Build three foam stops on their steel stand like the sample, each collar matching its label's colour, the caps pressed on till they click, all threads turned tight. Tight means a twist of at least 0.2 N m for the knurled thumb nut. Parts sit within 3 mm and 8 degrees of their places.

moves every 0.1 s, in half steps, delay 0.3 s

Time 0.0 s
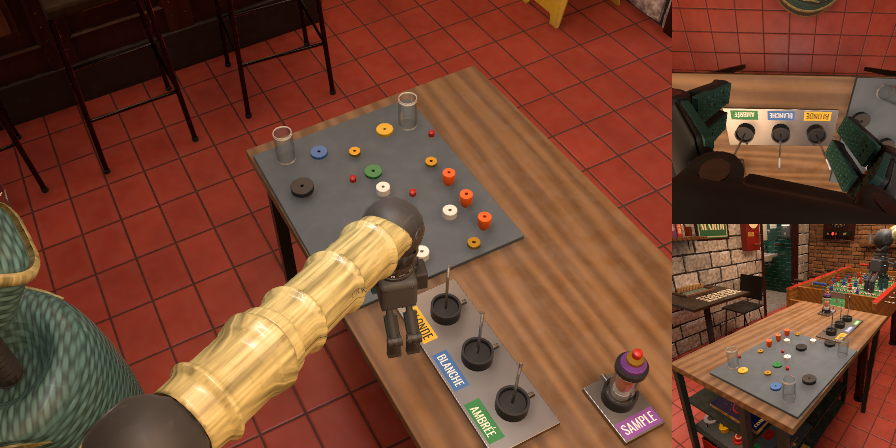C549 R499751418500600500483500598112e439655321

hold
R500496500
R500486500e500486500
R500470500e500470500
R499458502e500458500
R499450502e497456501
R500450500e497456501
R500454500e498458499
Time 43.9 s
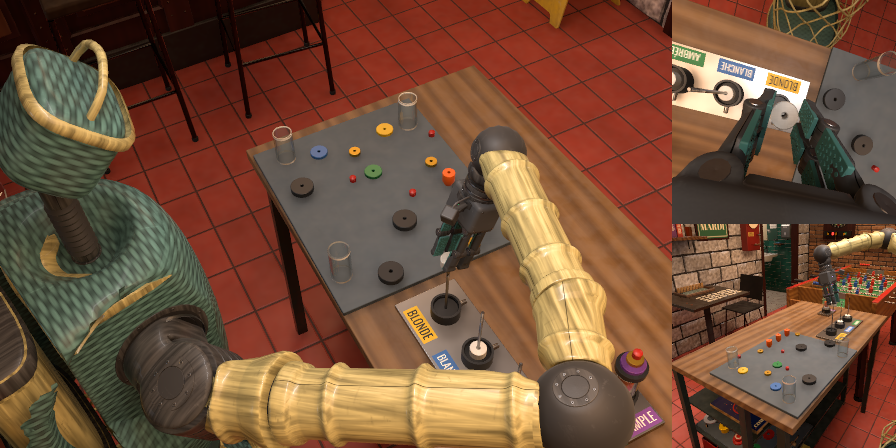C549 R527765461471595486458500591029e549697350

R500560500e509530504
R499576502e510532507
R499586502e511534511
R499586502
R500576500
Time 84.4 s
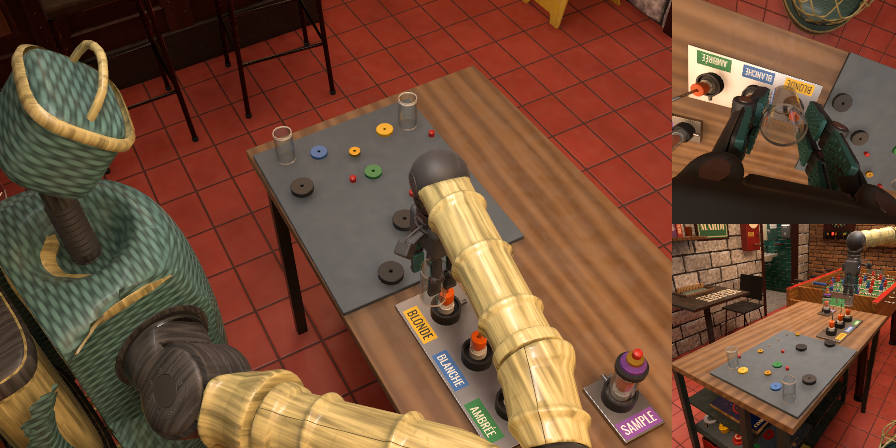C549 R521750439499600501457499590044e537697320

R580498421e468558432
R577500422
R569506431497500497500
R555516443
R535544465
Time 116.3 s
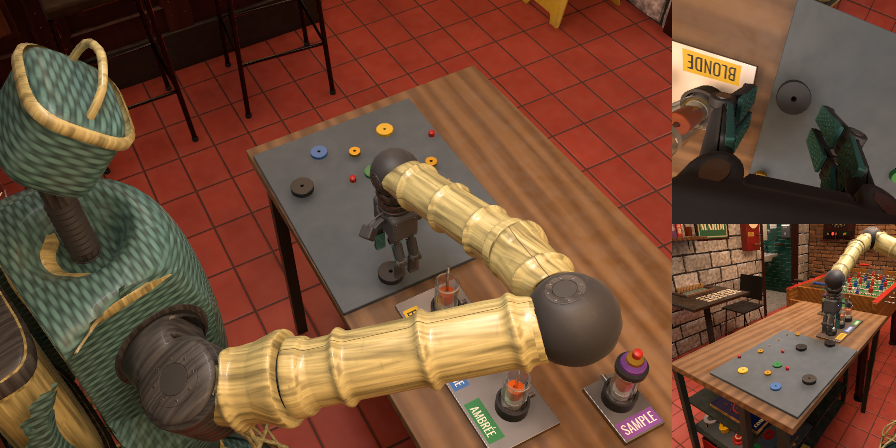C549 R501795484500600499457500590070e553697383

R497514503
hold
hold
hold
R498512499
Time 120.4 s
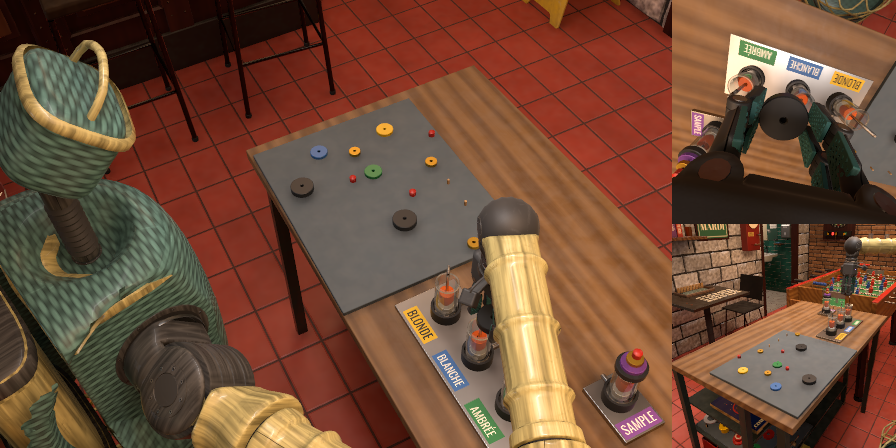C549 R545760418499600501457499590050e529715301

R516522478
R507518490
R502510496
R500504500
hold
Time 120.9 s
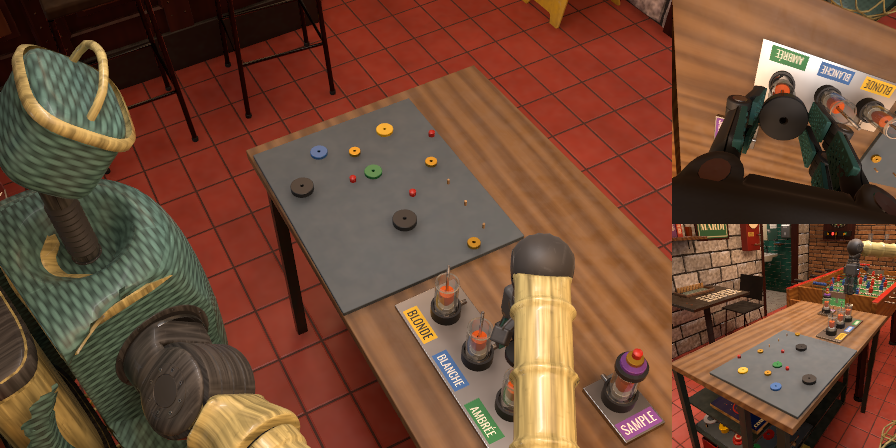C549 R550765409499600500457499590050e524722293

hold
R500506500
R500514500
R497522501
R497530501
R499544502
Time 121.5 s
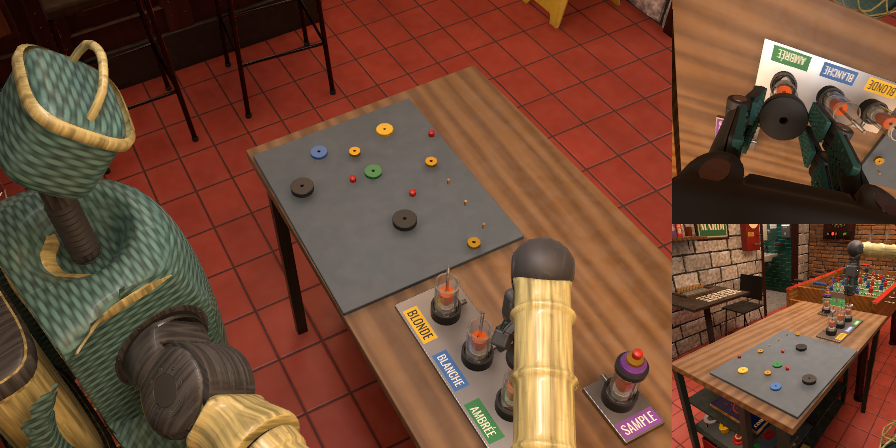C549 R550767409500600500457500590050e524723293

R499552502
R497544501
R500530500
R497520501
R497514501
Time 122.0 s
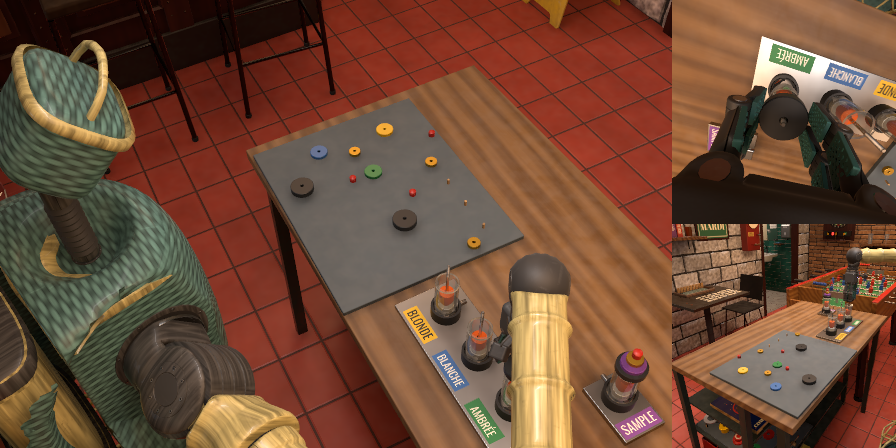C549 R550778409500600500457500590050e524725292

R499508502
R500504500
hold
hold
R500504500500500500517
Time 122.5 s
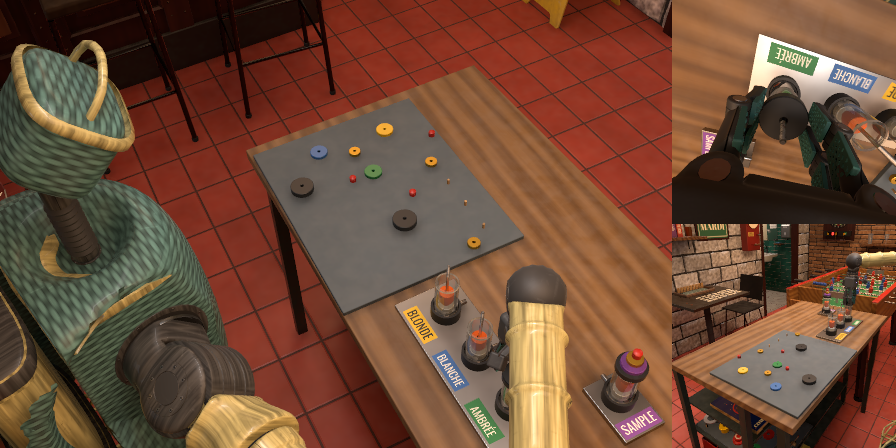C549 R550781409500600500457500590050e523726292

hold
hold
hold
hold
hold
hold
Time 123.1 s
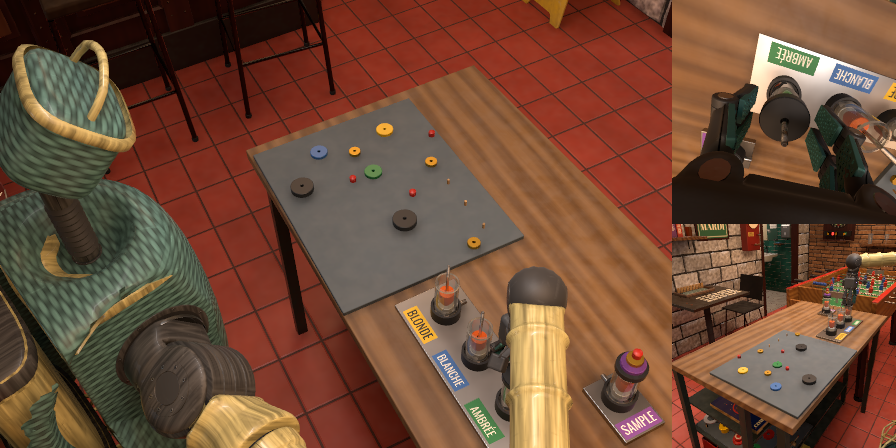C549 R550782409500600500457500590068e523726292

R499478502
R499454502500500500503
R497432503
R493422510
R489434530
R482460553e533460545
R471482579
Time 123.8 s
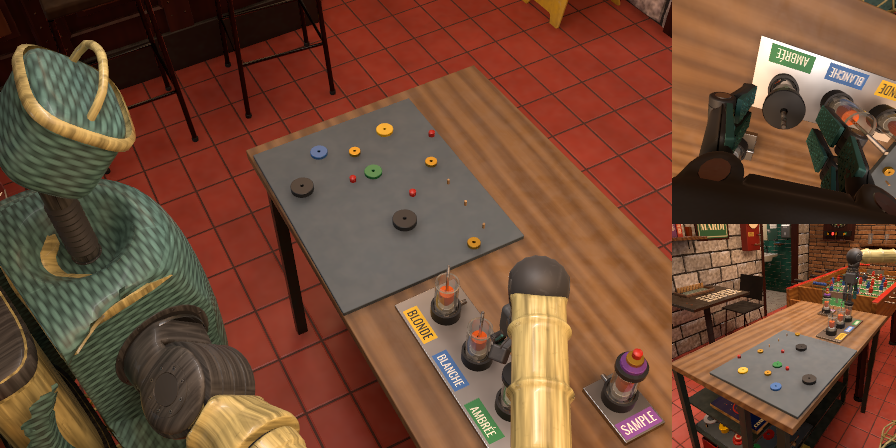C549 R550771409500600501457499590071e524723293

R463496597
R459498604
R459498606
R460500605e543448603
R461500605e539456606
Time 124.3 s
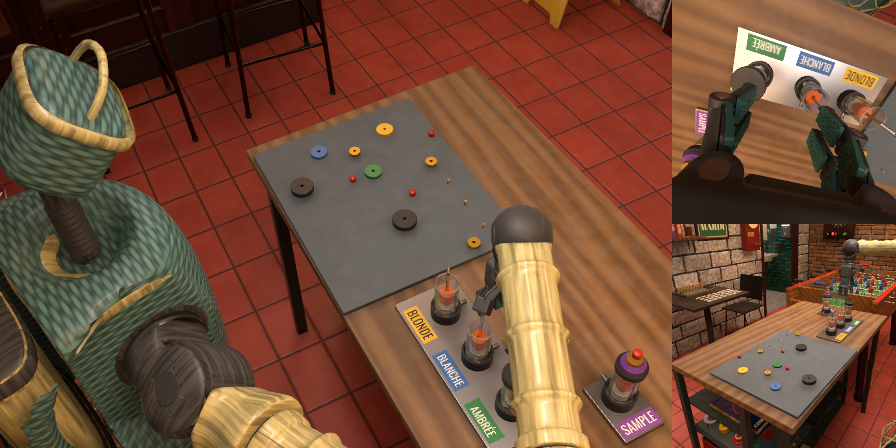C549 R542763431500600500457500590071e536708312

R461502605e534456608
R459500606e528456612
R459500606e524462612
R460502605e519468613
R463518602e515478611
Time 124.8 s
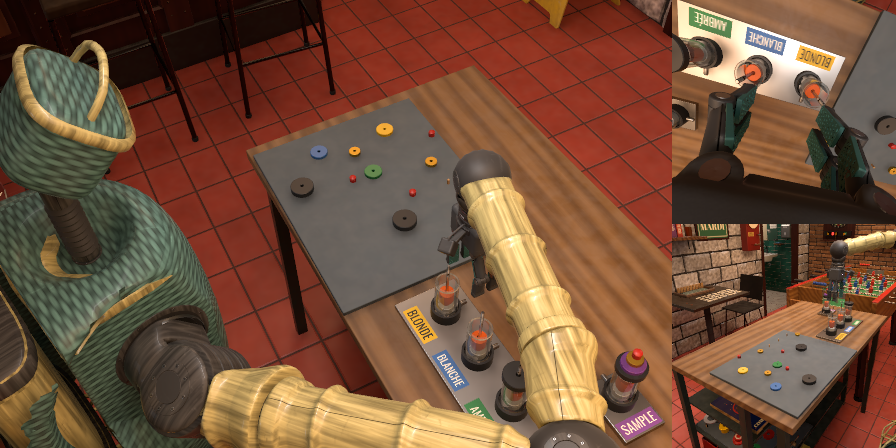C549 R533763457500600499457501590071e546694342

R463534597e514490610
R466552590e512502605
R467562586e509512606
R469568582e506520603
R471568583e503522599
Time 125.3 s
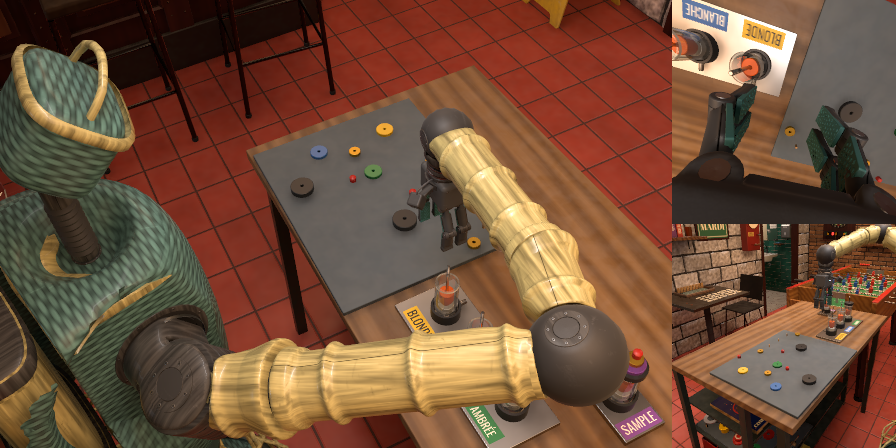C549 R522768484500600499457501590071e550689373

R469568582e499524598
R470566581e496528596
R473560573e493528586
R478554562e493528573
R486542542e494522550
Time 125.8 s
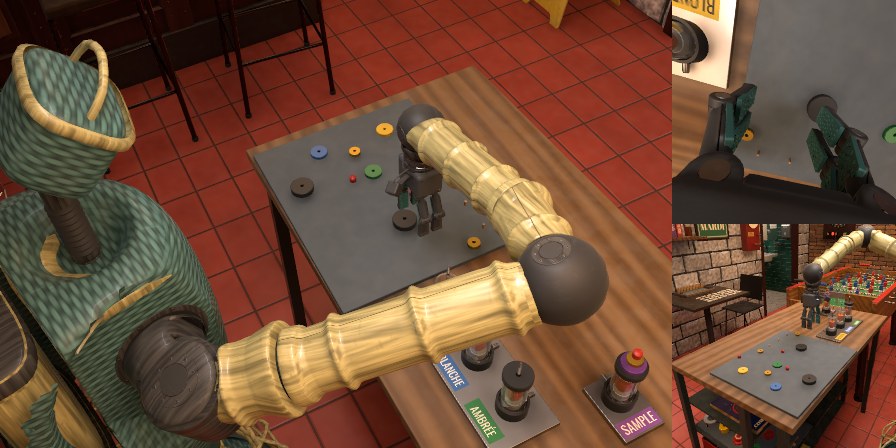C549 R513788509500600499457501590071e551695401

R491530527e496514529
R496518514e500514515
R497512507e501508509
hold
hold
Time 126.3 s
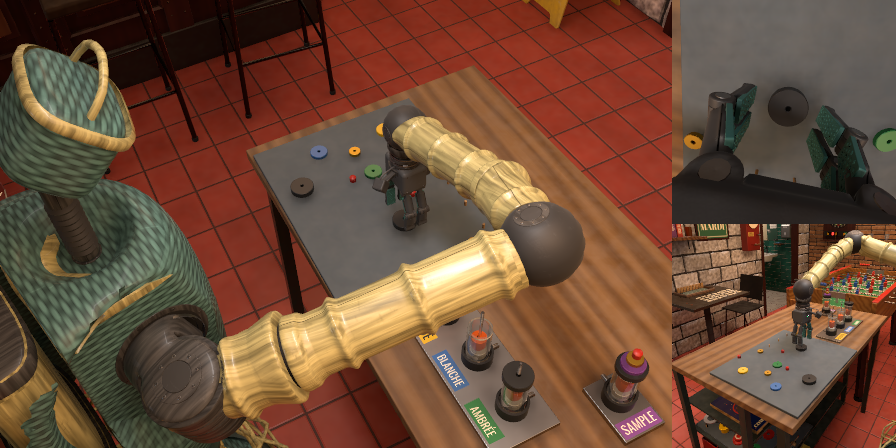C549 R509799520500600500457500590071e549700415

hold
hold
hold
R500500500
hold
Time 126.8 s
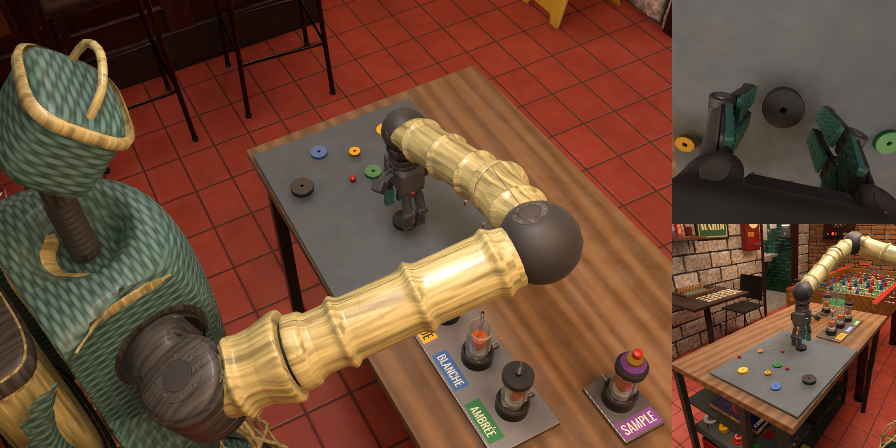C549 R509799520500600500457500590071e549701415

hold
R500514500
R501524498
R499526497
R498520499
R498514499
R500508500e503512499
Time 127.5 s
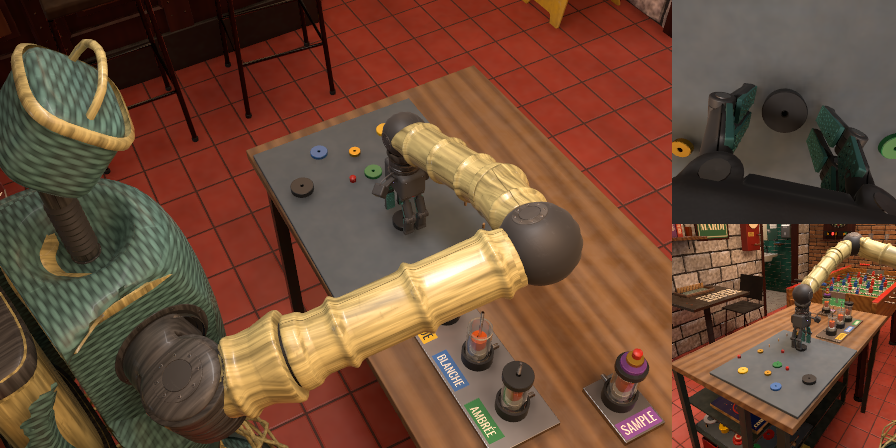C549 R509804520500600500457500590071e549702416

hold
hold
hold
R497500501500500500472
R500500500
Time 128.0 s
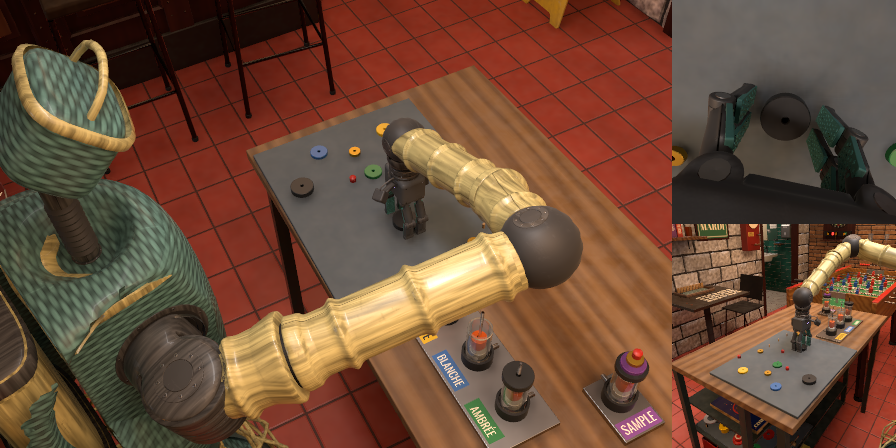C549 R509806520500600500457500590071e550704416

hold
hold
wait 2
R500480496
R503458488
R510438467e504470454
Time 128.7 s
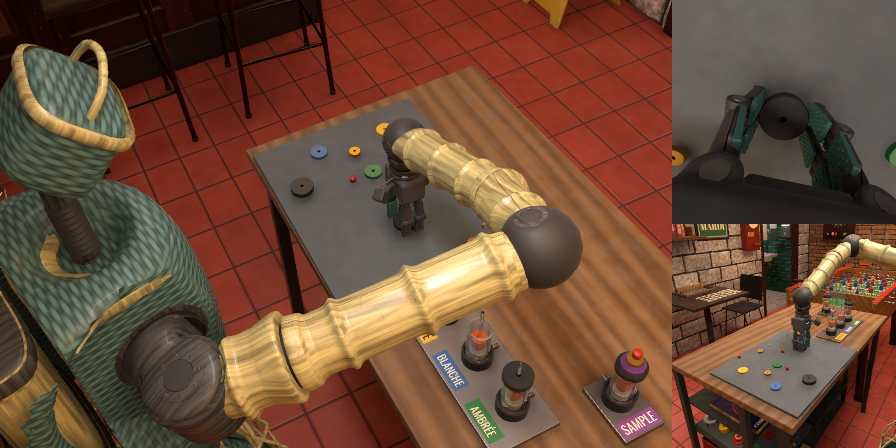C549 R509806520500600500457500590052e550704416

R517430446e508468430
R525428432e508466416
R528430425e504468408
R526430424e502474409
R526430424e499474406
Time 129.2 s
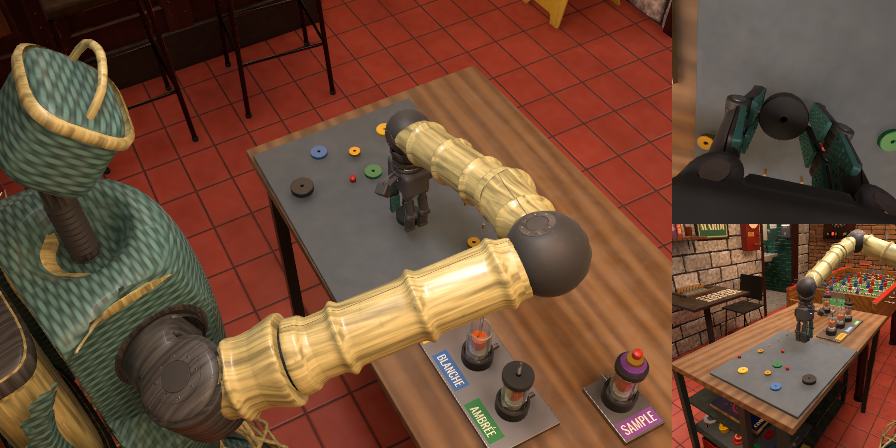C549 R513790509500600501457499590052e551695401

R526428424e495474406
R527430422e492482407
R525432421e490486407
R528438420e486490405
R531454413e486502396
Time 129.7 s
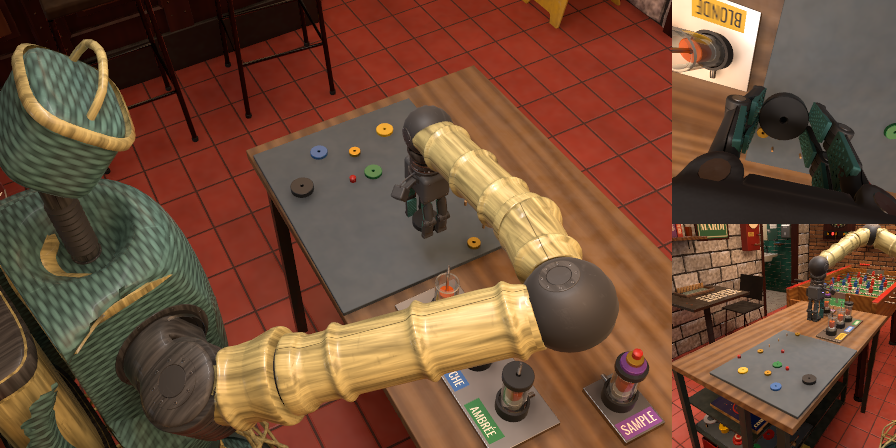C549 R519773490500600501457499590052e550689374

R532476405e487520394
R534490399e483528393
R534498399e479534393
R534500399e474540393
R534500401e471544396
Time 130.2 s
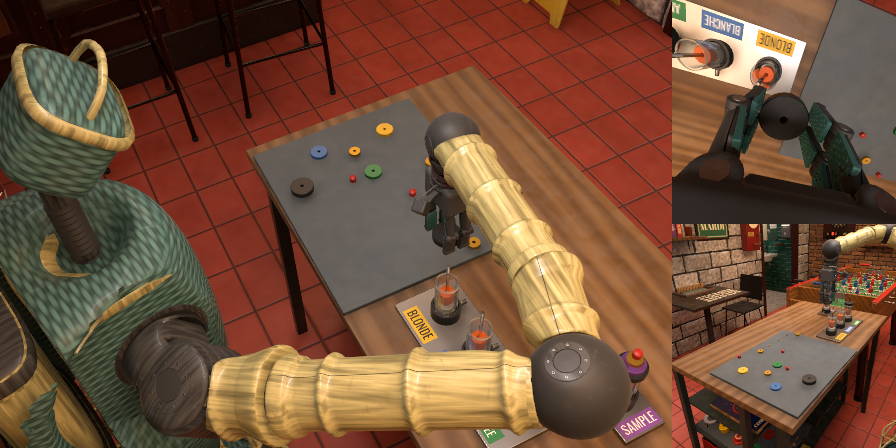C549 R527760466500600501457499590052e546692345

R531504413e472546412
R526510429
R518518453
R508522475
R502518490
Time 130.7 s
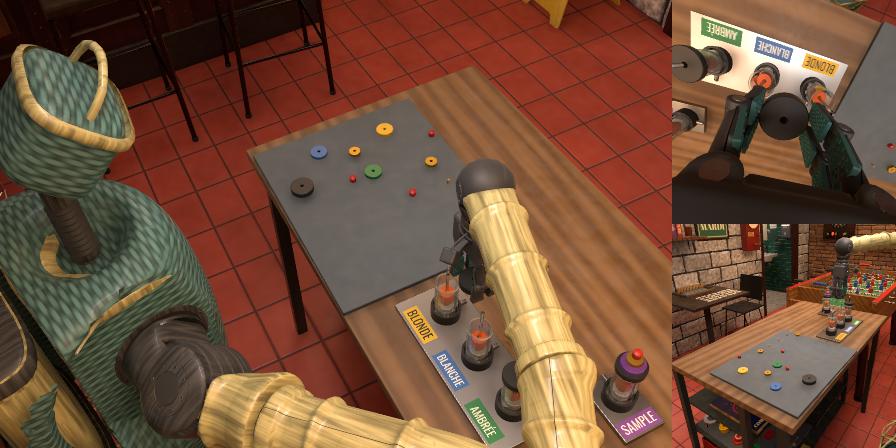C549 R536761441500600501457499590052e539704318

R500512496
hold
hold
hold
hold
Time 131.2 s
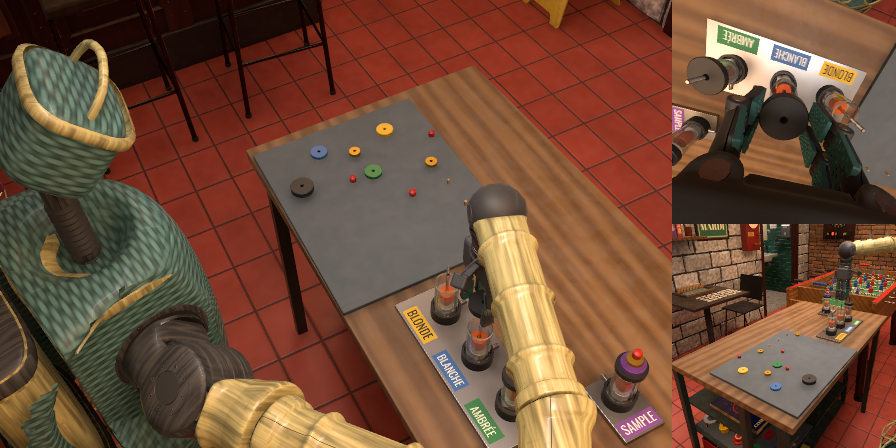C549 R538765435500600500457500590052e537706315

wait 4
R497506501
R497514503
R499522502
R499528502
R499544502
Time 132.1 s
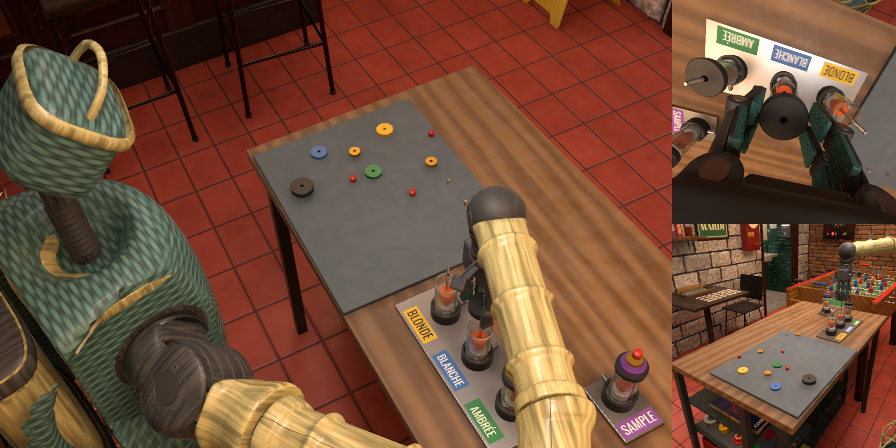C549 R538767435500600500457500590052e538707315

R499554502
R499548502
R499530502
R497520501
R499514502e502510501
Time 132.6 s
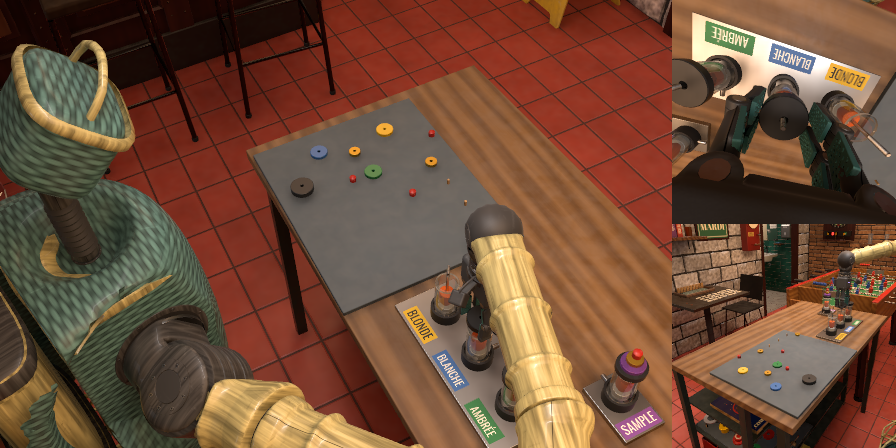C549 R538779435500600500457500590052e539709316

R499508502e502508501
Re501502503
hold
hold
R499504502500500500516
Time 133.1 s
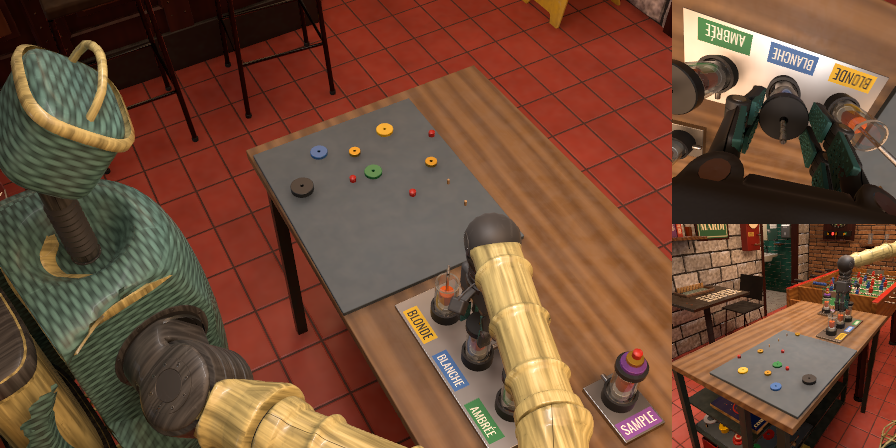C549 R538781435500600500457500590052e539710316

hold
hold
hold
hold
hold
hold
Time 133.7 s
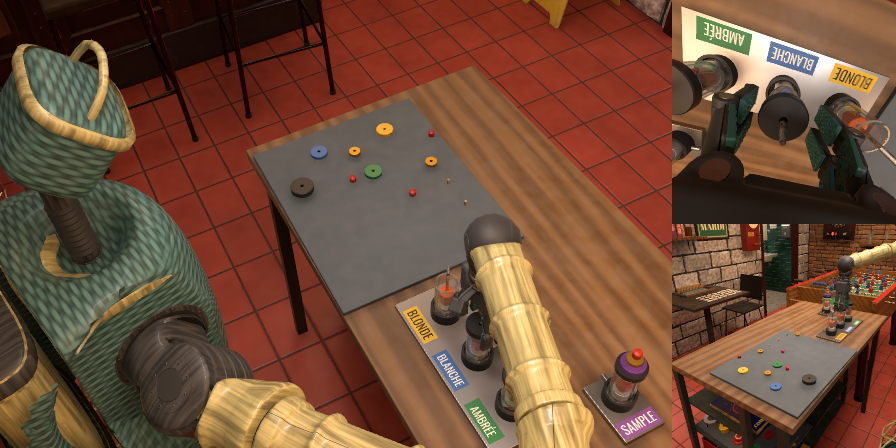C549 R538782435500600500457500590068e539711316

R500480500
R498456499500500500503
R497432503
R494422508e498476506
R483434523e506474522
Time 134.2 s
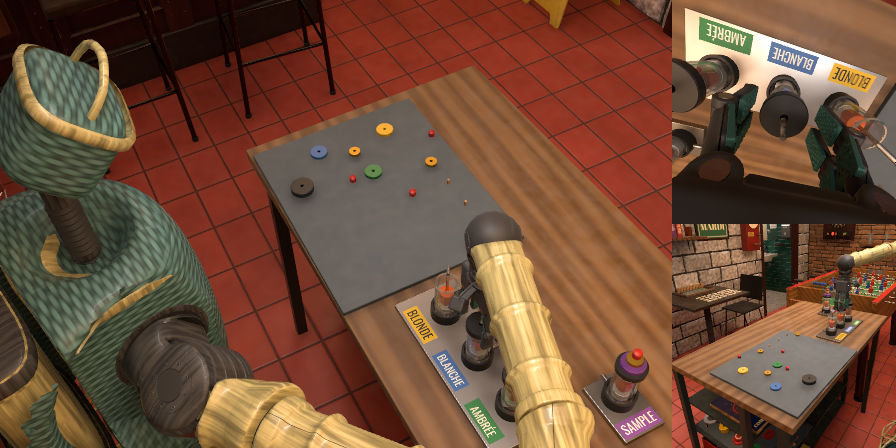C549 R538778435500600500457500590068e538709315

R470456539498500499500e515466541
R454478561e524458565
R440494579e529452584
R432500588e530452602
R434500587e525454604
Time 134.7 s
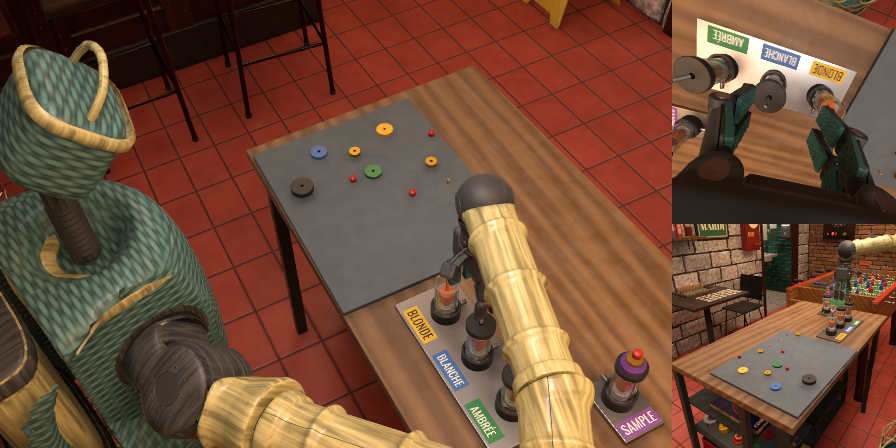C549 R532763443500600500457500590071e541701324

R432502586e520456605
R432504586e516462609
R434510587e513470612
R435520585e510478613
R436530584e506482613
